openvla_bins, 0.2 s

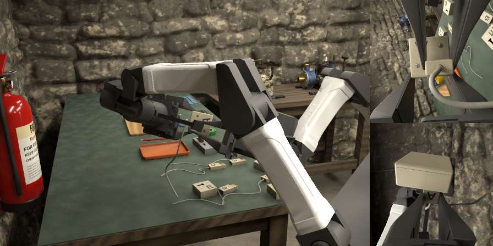R 32 11 898, -95 -31 -1, -31 95 3, 25. L 14 -4 942, 47 10 88, -20 98 0, 54. Camera 1357, -3 -95 -31

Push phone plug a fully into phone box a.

129 128 131 127 129 127 49 129 128 127 128 129 129 167
